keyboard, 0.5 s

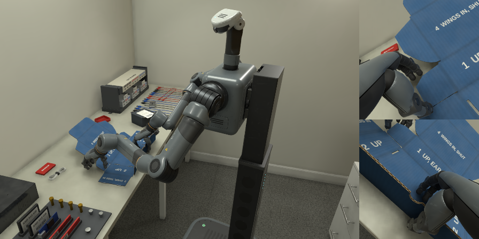R -190 846 1303, 5 100 -1, -100 5 6, 53, tips 17 15 124, 27 88 124, 6 81 124, -15 75 121. L -395 831 1139, 7 98 20, 96 -1 -29, 62, tips 17 -8 124, 27 -86 125, 6 -86 124, -16 -86 121. Base. Camera 865, 1 45 90, 100 -2 0

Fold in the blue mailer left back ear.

R> x15 L> d27 r1 w17 i14 l3 x1
